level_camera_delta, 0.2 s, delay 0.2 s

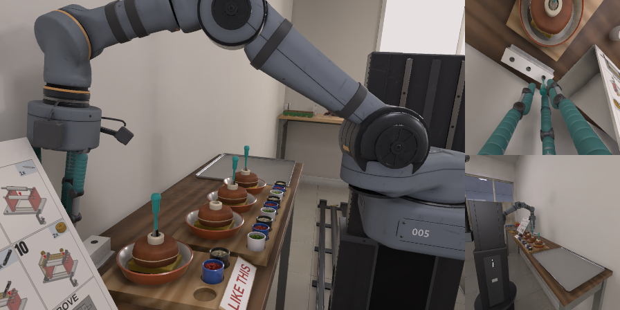R -265 252 518, -9 99 -4, 91 7 -42, 32. Base. Camera 359, 1 22 98, 100 -5 0

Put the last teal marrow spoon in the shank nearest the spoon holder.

R500499500500501500487
